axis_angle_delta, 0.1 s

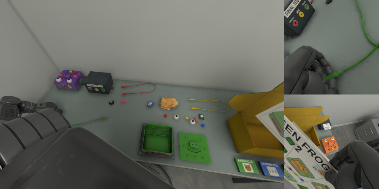R 318 -405 572, -19 11 -97, 84 -49 -23, 0, tips 15 41 124, 20 54 125, 3 51 124, -12 49 121, -27 51 108. L 79 673 -1, -4 -9 -100, -91 42 -1, 0, tips 18 -35 106, 19 -55 108, 7 -45 62, -10 -43 56, -22 -42 51. Base. Head 30 52. Camera 54 39 664, 53 31 -79, 50 -87 0

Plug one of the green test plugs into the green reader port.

right position: 0.0 0.0 0.1; thumb: 0.0 2.8 -1.4; index: 0.0 -2.2 -1.1; middle: 0.1 -0.7 -0.4; ring: 0.0 -0.3 -0.2; little: 0.0 0.0 0.0
left position: 0.2 0.3 -0.5; rotation: 0.98 0.16 0.11 0.2; thumb: 0.2 -1.3 -0.7; index: 0.3 1.3 -0.8; middle: 0.0 0.0 0.0; ring: 0.0 0.0 0.0; little: 0.1 0.1 0.1
base: 0.0 0.0 0.0
head: 0.1 0.0
